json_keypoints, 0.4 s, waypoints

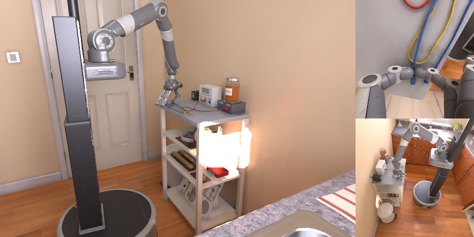R 523 280 874, -4 -2 -100, -91 -41 4, 0, tips 0 -14 158, 30 113 167, 0 9 160, -30 112 167. Base. Camera -11 -1358 1292, 32 90 -30, 94 -34 -1
{"arm": {"points": [527.9, 282.6, 993.6, 532.5, 284.3, 873.2, 514.2, 276.2, 874.1], "thumb": [0.0, -14.4, 157.6], "index": [30.3, 112.9, 166.9], "middle": [0.0, 8.9, 159.8], "ring": [-30.3, 112.1, 167.1]}, "base": [0.0, 0.0, 0.000]}

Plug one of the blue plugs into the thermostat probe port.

{"arm": {"points": [527.8, 281.4, 1041.7, 532.3, 283.1, 921.4, 514.0, 275.0, 922.2], "thumb": [0.0, -9.9, 155.5], "index": [30.3, 108.8, 168.8], "middle": [0.0, 3.2, 156.6], "ring": [-30.3, 103.2, 171.9]}}
